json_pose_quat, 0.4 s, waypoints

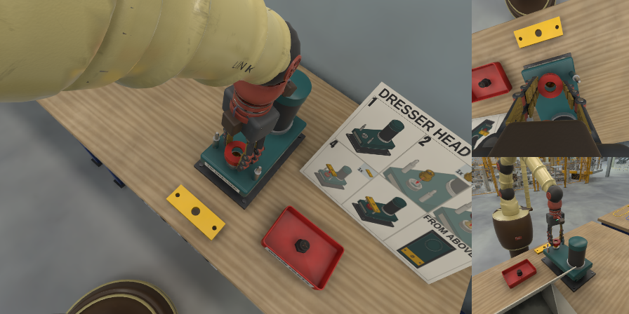R 639 175 1009, 1 0 -100, 0 100 0, 54. Camera 424 10 1514, 36 27 -89, 79 -60 13
{"arm": {"position": [0.639, 0.175, 1.009], "rotation": [0.004, 0.002, 1.000, 0.002], "gripper": 0.054}}

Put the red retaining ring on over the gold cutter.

{"arm": {"position": [0.639, 0.175, 0.989], "gripper": 0.044}}
